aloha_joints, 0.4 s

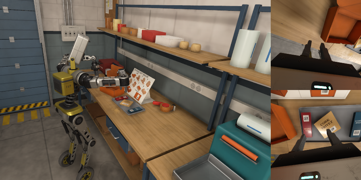R joints 106 59 -104 113 -92 80 -121, 441 -252 141, 19 -1 -98, -9 -100 -1, 71. L joints 101 54 -96 97 -72 81 -138, 464 214 162, 1 -26 -96, 0 -96 26, 30. Torso joints 446. Base. Camera -782 -1397 890, 71 57 -41, 65 -76 7
[1.758, 0.938, -1.680, 1.695, -1.265, 1.413, -2.401, 0.27, 1.847, 1.035, -1.816, 1.980, -1.602, 1.403, -2.110, 0.65, 0.446, 0.000, 0.000, 0.000]

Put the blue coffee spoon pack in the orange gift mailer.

[1.756, 0.935, -1.680, 1.689, -1.263, 1.419, -2.405, 0.27, 1.857, 1.377, -1.809, 2.065, -1.610, 1.482, -2.278, 0.65, 0.446, 0.000, 0.000, 0.000]
